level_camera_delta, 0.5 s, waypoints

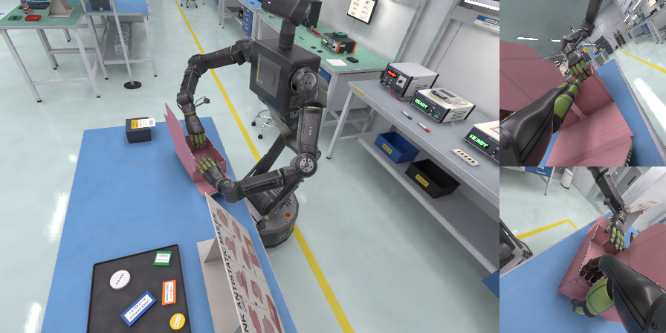R -192 815 1050, 0 100 0, 52 0 -85, 48, tips 15 15 125, 21 79 125, 4 79 126, -12 78 122, -28 81 109. L -101 847 828, -25 85 46, 50 52 -69, 28, tips 51 -106 74, 27 -143 97, 4 -154 102, -18 -145 98, -40 -125 83. Base. Camera 855, 5 67 74, 100 -8 0

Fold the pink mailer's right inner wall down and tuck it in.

R499501502503498489495t500505500i500500500m500500500r500495500l500494500 L504517500499500495504t502504505i501499500m500501500r500500500l499508508 B500500500
